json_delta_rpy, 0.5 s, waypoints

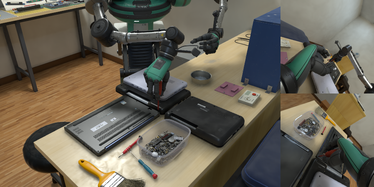R 581 6 97, -7 0 -100, 67 -74 -5, 10, tips 16 34 124, 24 58 125, 6 58 124, -10 43 56, -22 42 51. L 363 212 207, 37 -93 -2, -93 -36 -3, 42, tips 15 -18 124, 23 -75 126, 6 -75 125, -10 -40 66, -21 -39 60. Base. Camera 1373 -137 584, -85 8 -51, 11 99 -2

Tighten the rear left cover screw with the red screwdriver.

{"right": {"position": {"x": -0.5, "y": -0.4, "z": 5.0}, "rotation": {"roll": -0.2, "pitch": 0.1, "yaw": 9.6}, "grip": 0.01, "thumb": {"thumb_x": -0.5, "thumb_y": 15.8, "thumb_z": -5.7}, "index": {"index_x": -0.8, "index_y": -3.4, "index_z": -1.0}, "middle": {"middle_x": -0.8, "middle_y": -10.2, "middle_z": -4.6}, "ring": {"ring_x": -0.1, "ring_y": 0.1, "ring_z": -0.1}, "little": {"little_x": 0.4, "little_y": 0.1, "little_z": -0.1}}, "left": {"position": {"x": 0.0, "y": -0.2, "z": 0.2}, "thumb": {"thumb_x": 0.0, "thumb_y": -0.1, "thumb_z": 0.0}, "index": {"index_x": 0.0, "index_y": -0.1, "index_z": 0.0}, "middle": {"middle_x": 0.0, "middle_y": -0.1, "middle_z": 0.0}, "ring": {"ring_x": 0.0, "ring_y": -0.1, "ring_z": -0.5}, "little": {"little_x": 0.3, "little_y": 0.0, "little_z": 0.0}}, "base": {"forward": -0.5, "left": 0.0, "turn_left": 0.0}}
